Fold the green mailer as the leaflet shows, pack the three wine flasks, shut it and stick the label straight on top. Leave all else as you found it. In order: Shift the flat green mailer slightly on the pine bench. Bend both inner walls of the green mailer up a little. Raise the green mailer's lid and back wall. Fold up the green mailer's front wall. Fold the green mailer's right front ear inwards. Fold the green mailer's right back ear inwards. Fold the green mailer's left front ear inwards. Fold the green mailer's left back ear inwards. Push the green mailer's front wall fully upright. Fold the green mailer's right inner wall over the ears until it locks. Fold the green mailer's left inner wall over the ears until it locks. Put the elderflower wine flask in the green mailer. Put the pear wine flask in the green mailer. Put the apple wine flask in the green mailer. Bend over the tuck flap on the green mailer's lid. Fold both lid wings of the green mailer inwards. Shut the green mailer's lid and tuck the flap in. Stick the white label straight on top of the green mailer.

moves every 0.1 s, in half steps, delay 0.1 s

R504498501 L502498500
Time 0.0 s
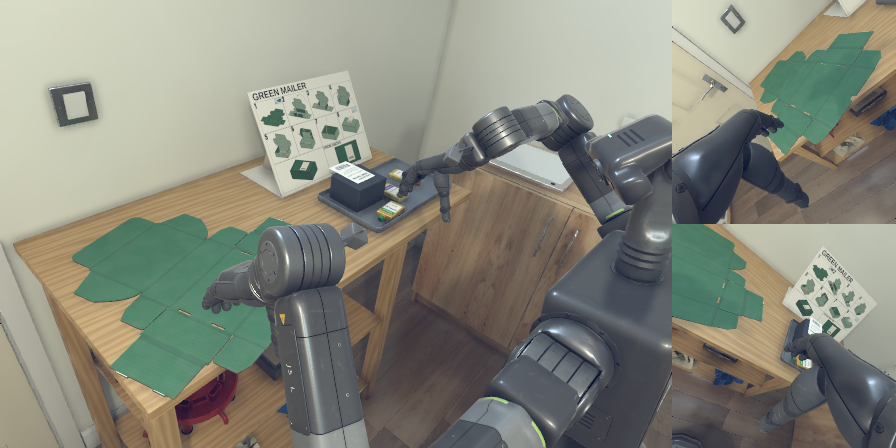C534 R556617449500600500433500574096t515488623i521606624m504606625r487607622l472604602e632579483 L481618360500600500568500426096t515512623i521394624m504394625r487393622l472396602e518624291

B499503500
B496510499
R501498496 L503498496 B492519498
B488529497
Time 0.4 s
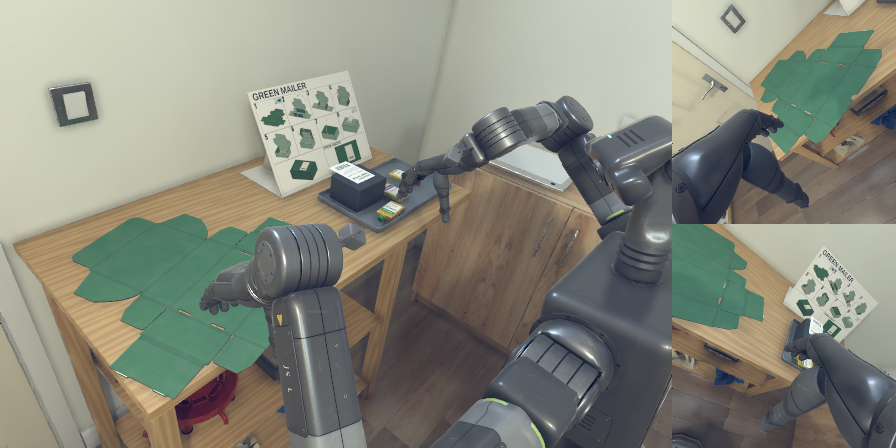C534 R555617448500600499433500574096t515488623i521606624m504606625r487607622l472604602e631579482 L480618359500600500567500426096t515512623i521394624m504394625r487393622l472396602e518624289

B485538497
B483545496
B481550496
B479553495
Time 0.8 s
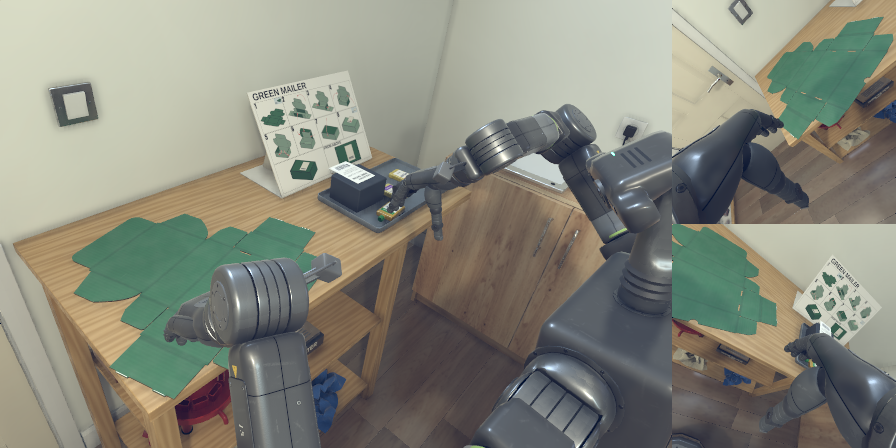C534 R548617430500600500434500575096t515488623i521606624m504606625r487607622l472604602e625579466 L471618342500600500567500425096t515512623i521394624m504394625r487393622l472396602e509624275

B478556495
B478557495
B478556495
B479552495
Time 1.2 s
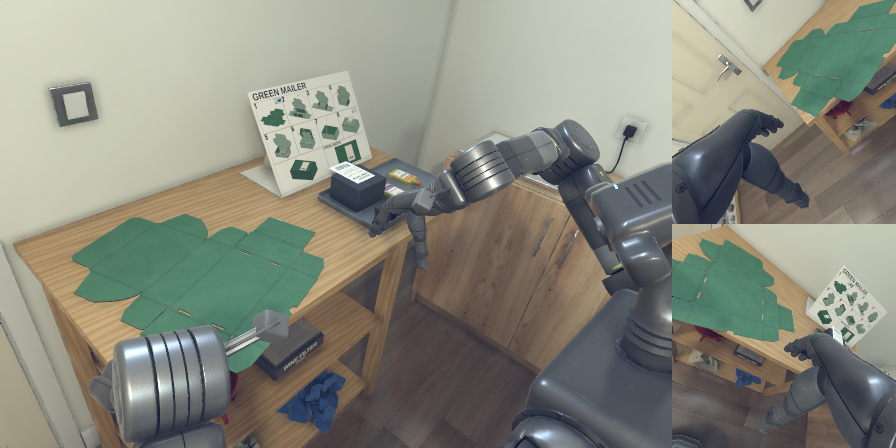C534 R536617407500600500435500576096t515488623i521606624m504606625r487607622l472604602e614579443 L459619321500600500565500424096t515512623i521394624m504394625r487393622l472396602e496624253

B481548496
B483542496
B486534497
B490527498
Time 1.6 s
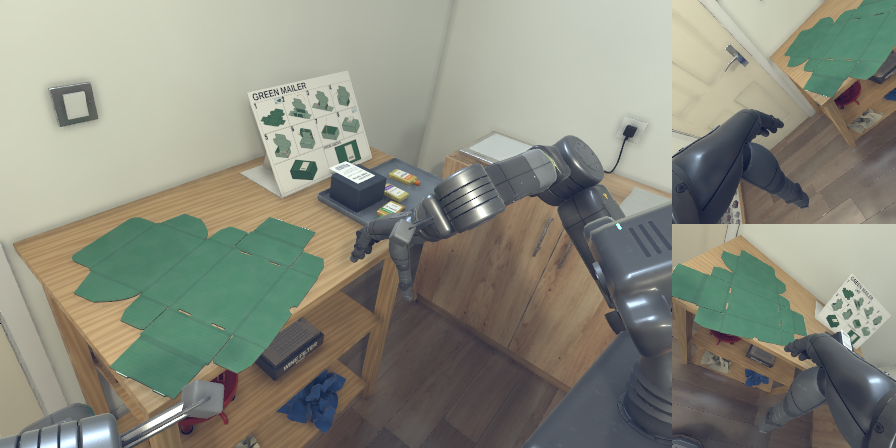C534 R528617389500600500436500577096t515488623i521606624m504606625r487607622l472604602e606579423 L449619303500600500564500424096t515512623i521394624m504394625r487393622l472396602e485624234

B494517499
B497507499
hold
hold
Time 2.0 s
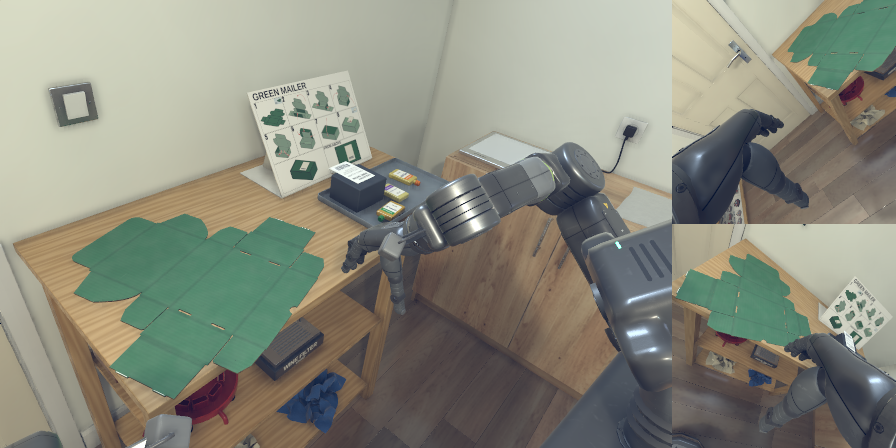C534 R525617383500600500436500577096t515488623i521606624m504606625r487607622l472604602e603579415 L446619298500600500564500423096t515512623i521394624m504394625r487393622l472396602e480624227

hold
hold
hold
hold
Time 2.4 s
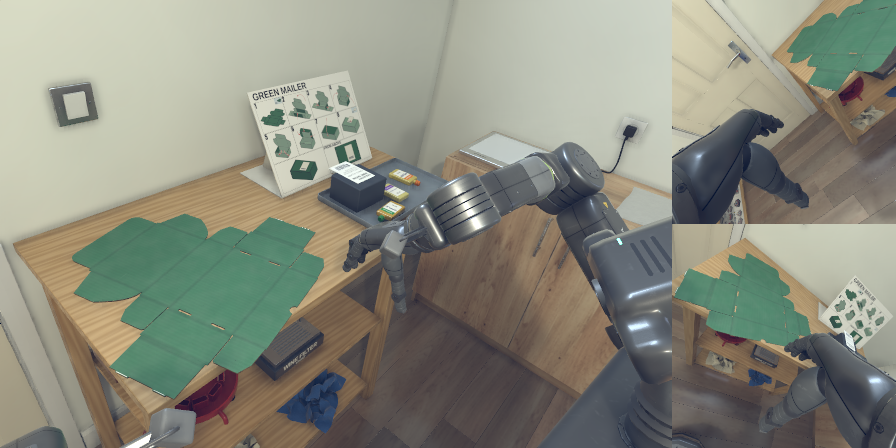C534 R525617384500600500436500577096t515488623i521606624m504606625r487607622l472604602e602579415 L446619298500600500564500423096t515512623i521394624m504394625r487393622l472396602e480624227

hold
hold
hold
hold
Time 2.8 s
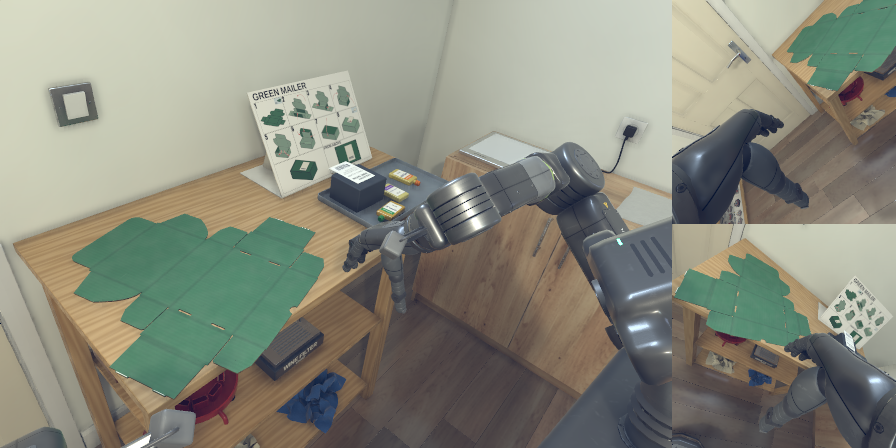C534 R525617384500600500436500577096t515488623i521606624m504606625r487607622l472604602e602579415 L446619298500600500564500423096t515512623i521394624m504394625r487393622l472396602e480624227

Lr500501500
Li501500500m501500500r500518501l500505503
Li502500500r501547490l503533506
Li502500500m502500500r502562461l507560489
Lr502543450l507557460
Lr501517458l502528455
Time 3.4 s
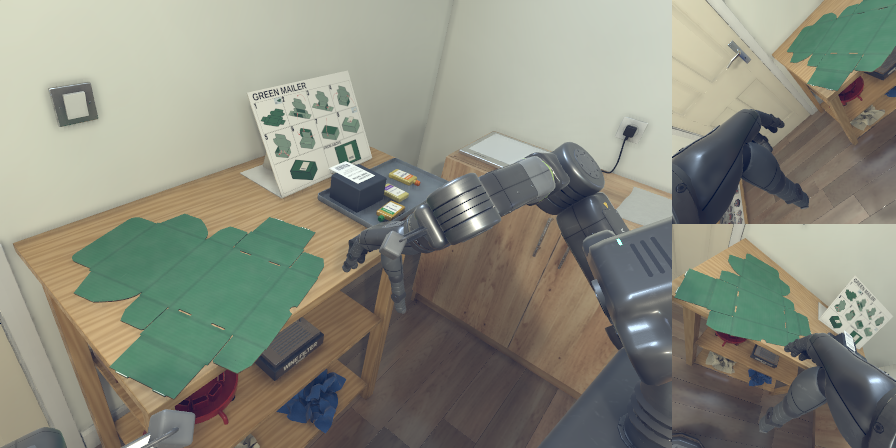C534 R525617384500600500436500577096t515488623i521606624m504606625r487607622l472604602e602579415 L446619298500600500564500423096t515512623i523395624m505394625r488443609l476432607e480624227

Ll501505473
Lr501500494l501499492
Lr501500498l501500498
R504498499498500502500 Ll501500498
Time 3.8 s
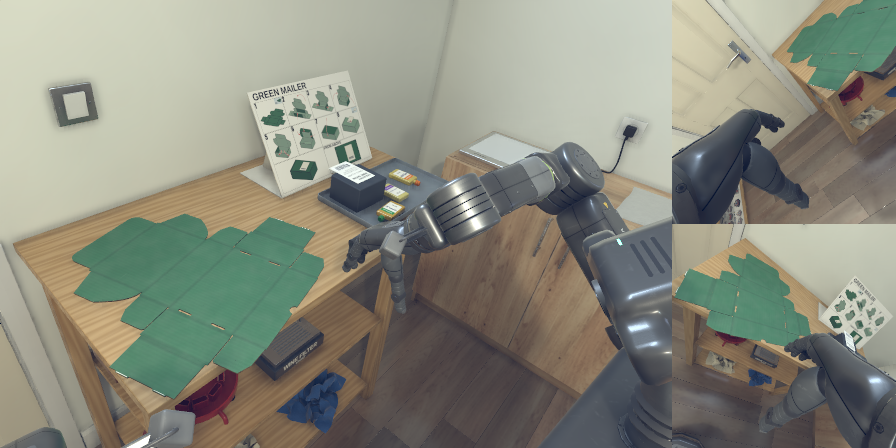C534 R525617384500600500436500577096t515488623i521606624m504606625r487607622l472604602e602579415 L446619298500600500564500423096t515512623i523394624m506394625r490460567l479462564e480624227

R505502495492502501500 Lr500500499
R506506489483502503500 Ll500500498
R507508485473504506500
R509508479463506506500
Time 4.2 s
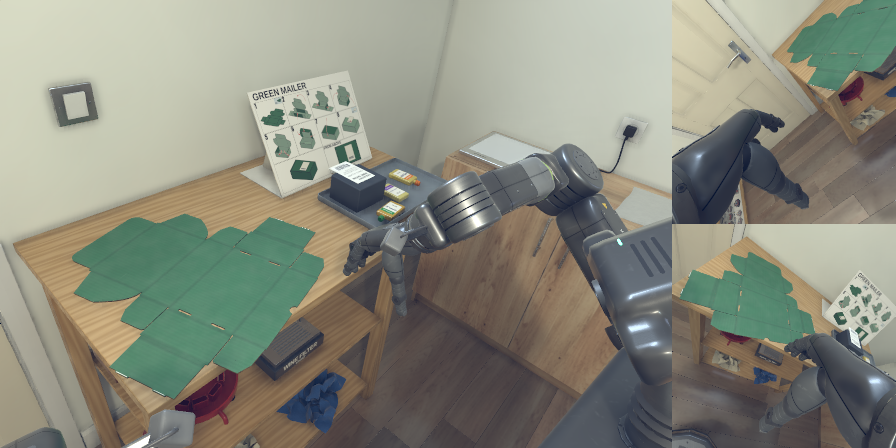C534 R525618382499600493437504577096t515488623i521606624m504606625r487607622l472604602e603581416 L446619298500600500564500423096t515512623i523394624m506394625r490460566l479462561e480624227

R513506472454510507500 Ll500499499
R514504466444514507500e522540526
R516498464434516506500e530546529
R520486465426520504500
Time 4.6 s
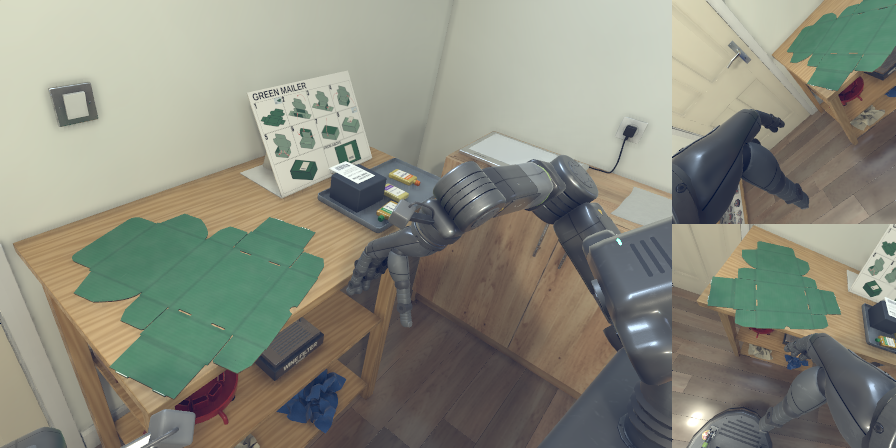C534 R527620375492591460442528576096t515488623i521606624m504606625r487607622l472604602e607589421 L446619298500600500564500423096t515512623i523394624m506394625r490460566l479461560e480624227

R525474468420524503500
R529460472411528502500
R531446483405532499500
R535432498398534494500
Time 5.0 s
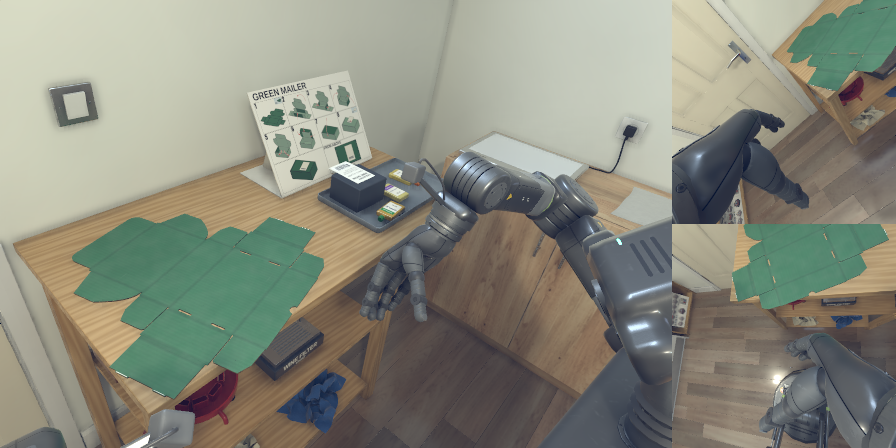C534 R531613366478554418453567557096t515488623i521606624m504606625r487607622l472604602e616602428 L446619298500600500564500423096t515512623i523394624m506394625r490460566l479461560e480624227

R540422515393534487500
R545414536387536482500
R549412559382536479500e587576498
R552414579381534475500e589574490
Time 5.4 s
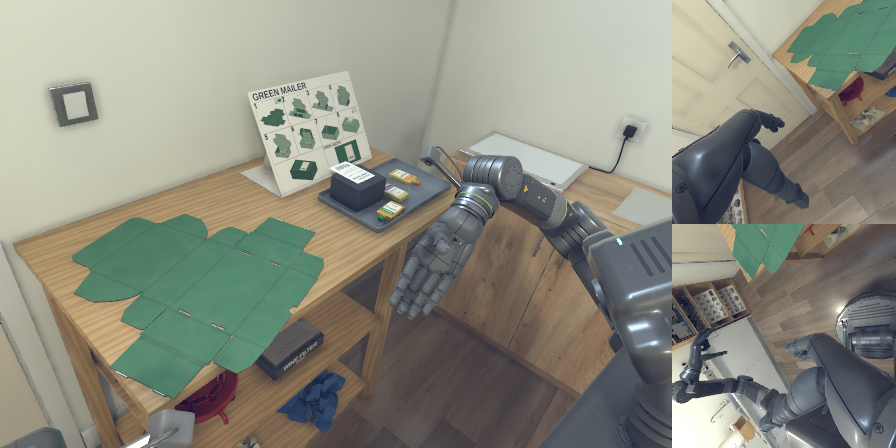C534 R538594369455485412468595500096t515488623i521606624m504606625r487607622l472604602e633617431 L446619298500600500564500423096t515512623i523394624m506394625r490460566l479461560e480624227

R557420596379530472500
R562432607379524470500
R564444616377520470500e601534464
R564458618377518470500e598524457
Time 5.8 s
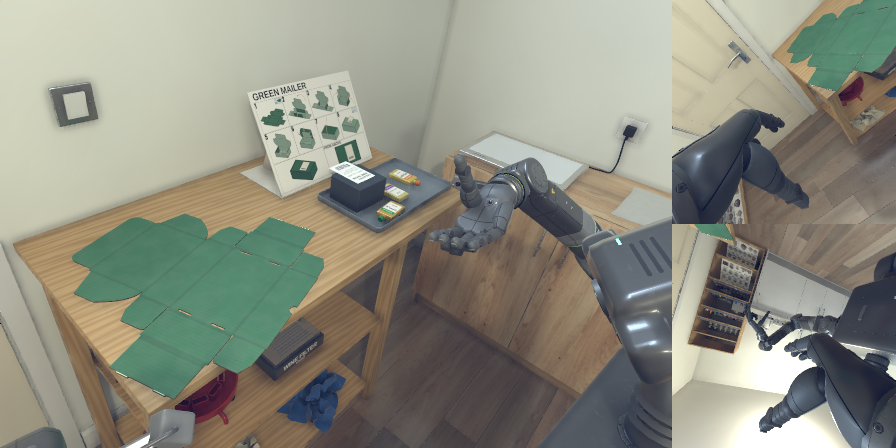C534 R548576390430438465478566428096t515488623i521606624m504606625r487607622l472604602e654629427 L446618298500600500564500423096t515512623i523394624m506394625r490460566l479461560e480624227

R562472615377514470500e597506453
R559484609379510472500e591492452
R553496598382510475500e583476451
R545506586388510478500e573460451
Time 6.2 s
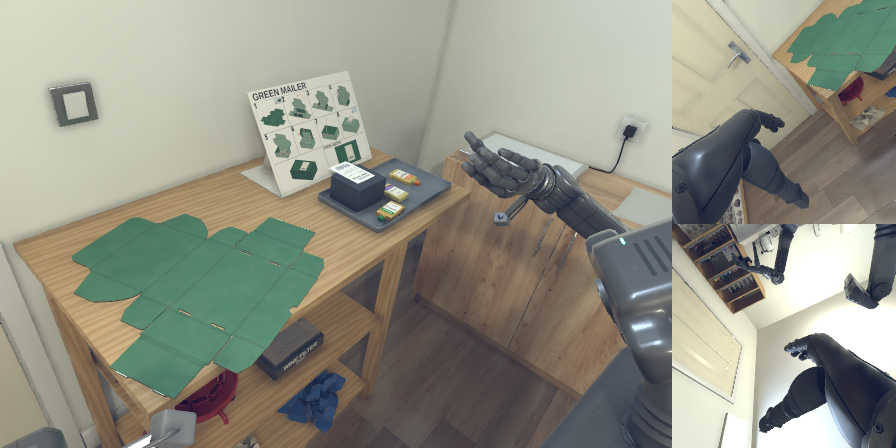C534 R561570418416454528475488404096t515488623i521606624m504606625r487607622l472604602e675630417 L446619298500600500564500423096t515512623i523394624m506394625r490460566l479461560e480624227

R538512575394512481500e560448453
R528520565402516480500
R518532554410520479500
R511536544418524479500
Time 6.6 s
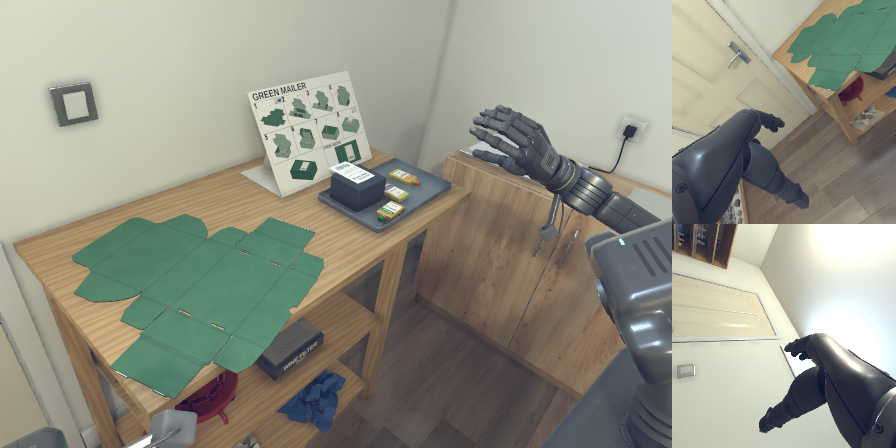C534 R570575435416503554461428443096t515488623i521606624m504606625r487607622l472604602e689619406 L446618298500600500564500423096t515512623i523394624m506394625r490460566l479461560e480624227

R503546531427524476500e512422474
R497554516433522473500e503426480
R495556503442522472500e494430485
R493562493446522469500e485428490
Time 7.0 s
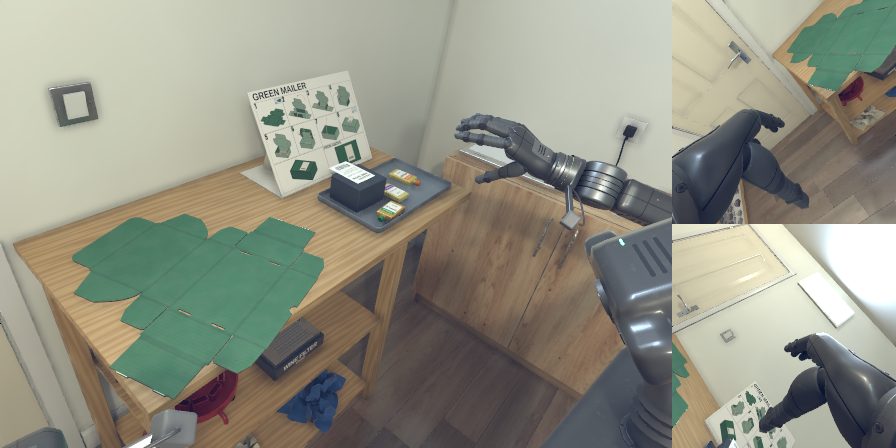C534 R572586442430548553442419497096t515488623i521606624m504606625r487607622l472604602e693603400 L446618298500600500564500423096t515512623i523394624m506394625r490460566l479461560e480624227

R493564483453520468500e479434495
R494562475458516469500e476440496
R495560469462514470500e472444498
R498556465466512470500e472450499
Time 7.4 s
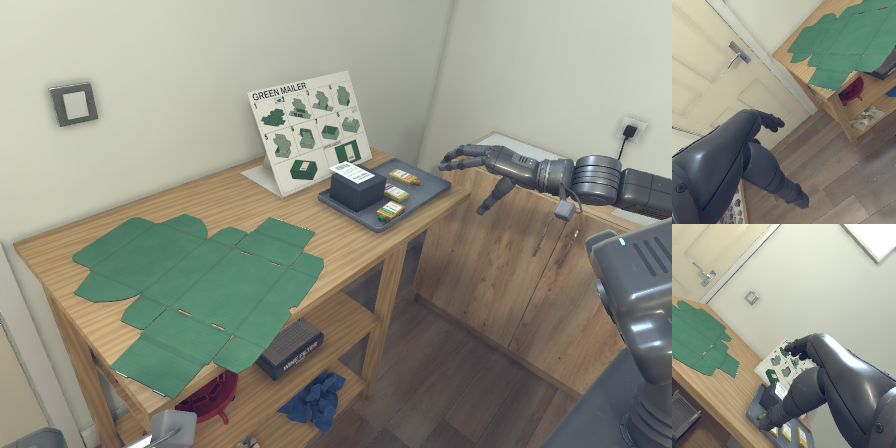C534 R571602438452579538427440533096t515488623i521606624m504606625r487607622l472604602e688589399 L446618298500600500564500423096t515512623i523394624m506394625r490460566l479461560e480624227

R500550465470510473500e471460501
R501542466474508475500e473466504
R503536470479506480500e477476504
R502528476484506483500e481480505
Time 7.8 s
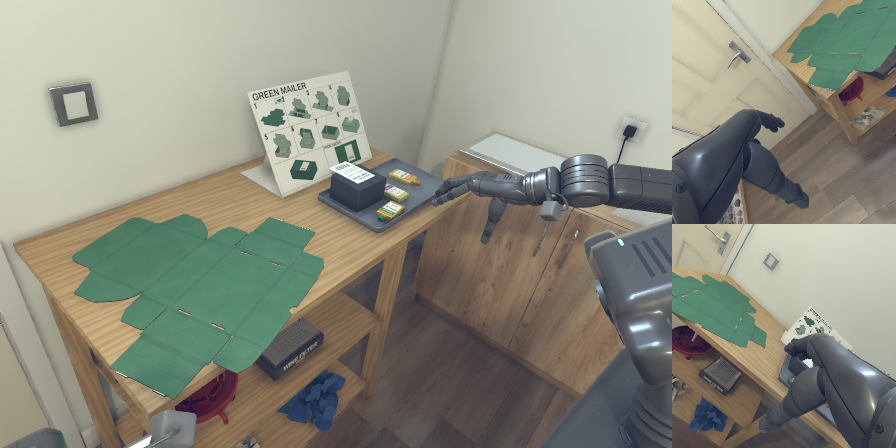C534 R571614429473594521421466551096t515488623i521606624m504606625r487607622l472604602e682580399 L446618298500600500564500423096t515512623i523394624m506394625r490460566l479461560e480624227

R503520480488504486500
R502512488493502493500
R503504496496500497500
hold
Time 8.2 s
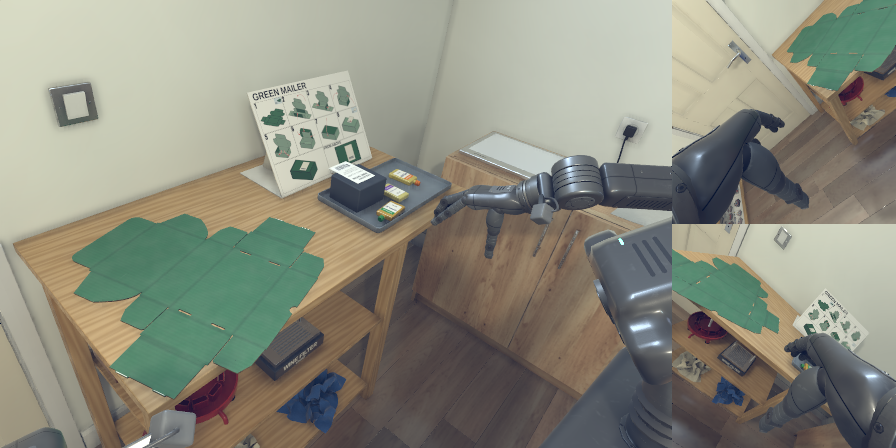C534 R572619425482598513420478556096t515488623i521606624m504606625r487607622l472604602e679576400 L446618298500600500564500423096t515512623i523394624m506394625r490460566l479461560e480624227

R502498500
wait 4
R502498502
hold
hold
hold
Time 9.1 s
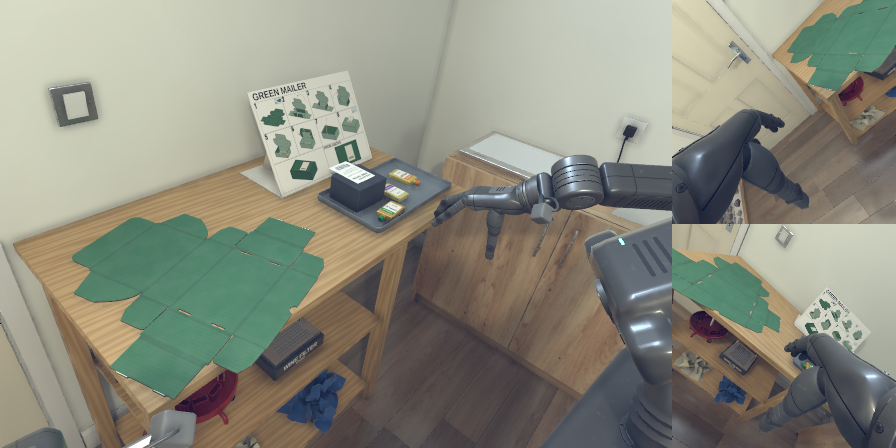C534 R572619425483598512420479556096t515488623i521606624m504606625r487607622l472604602e679576400 L446618298500600500564500423096t515512623i523394624m506394625r490460566l479461560e480624227

R502498502
R505498507500502500500
R512494514500504502500
R521490522502504502500
R530488529501506504500e525524494
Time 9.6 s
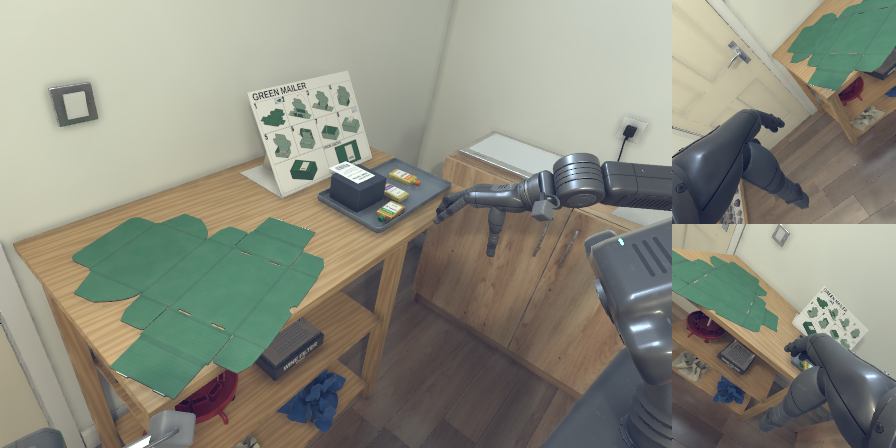C534 R573618427482598512421479557096t515488623i521606624m504606625r487607622l472604602e680577400 L446618298500600500564500423096t515512623i523394624m506394625r490460566l479461560e480624227

R537488536499508504500e530528493
R542488539497508506500e532536493
R548490544497506506500e534544493
R550492544497506506500e531552497
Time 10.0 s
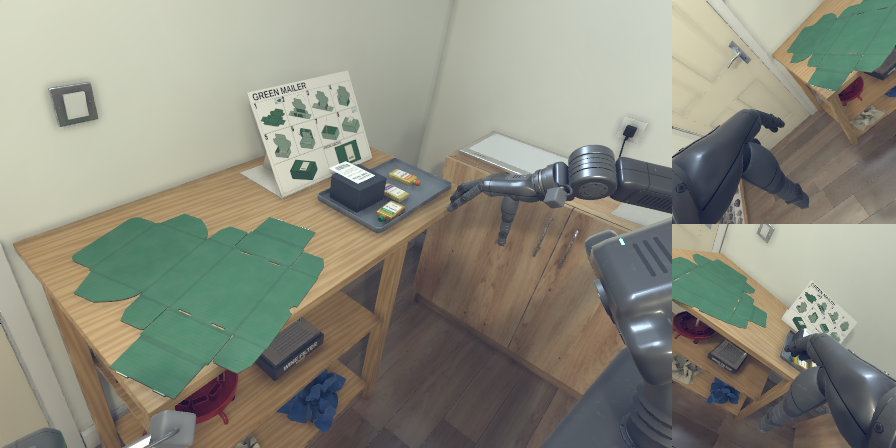C534 R581616434479597512425476562096t515488623i521606624m504606625r487607622l472604602e686584398 L446618298500600500564500423096t515512623i523394624m506394625r490460566l479461560e480624227

R550498544495504505500e528560501
R544504540493500507500e523566506
R537512536493498507500e517568509
R529518533493494507500e508570513
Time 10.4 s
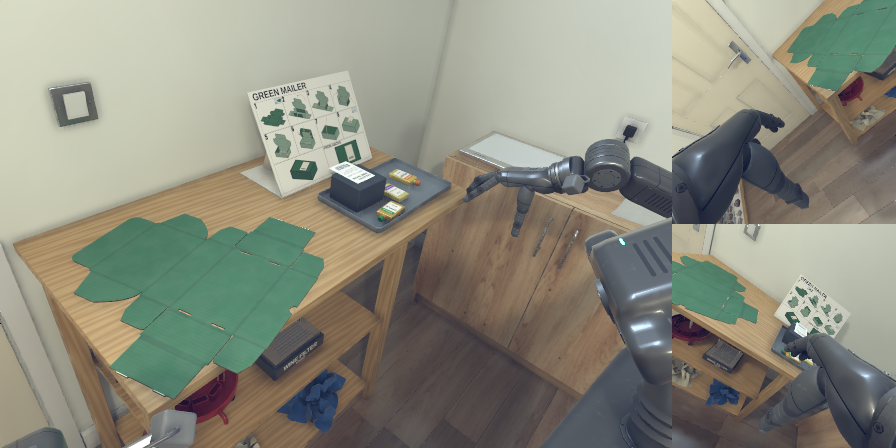C534 R591616443474596509427475564096t515488623i521606624m504606625r487607622l472604602e692597399 L446618298500600500564500423096t515512623i523394624m506394625r490460566l479461560e480624227

R516524527491488507500e496574522
R501524520493482505500e485574530
R488526514493476505500e474572536
R473524506495472503500e465564539
